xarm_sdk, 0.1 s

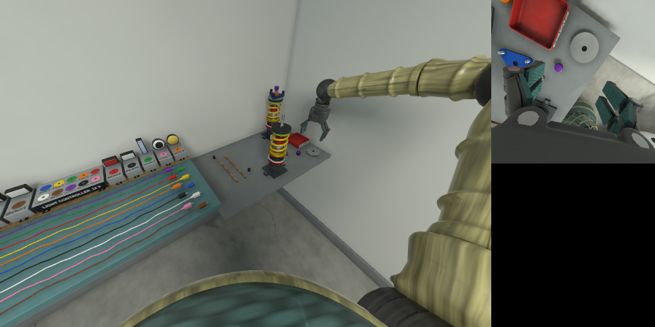R 809 -514 869, 0 0 -100, -80 -60 0, 98. Base. Camera 133 -17 1342, 73 -14 -67, -19 -98 0
arm.set_servo_cartesian([808.9, -514.4, 869.0, -180.0, -0.4, -53.2])
arm.set_gripper_position(740)
base.move(0.0, 0.0, 0.0)

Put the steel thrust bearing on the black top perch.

arm.set_servo_cartesian([823.3, -553.7, 832.8, -180.2, -0.5, -47.8])
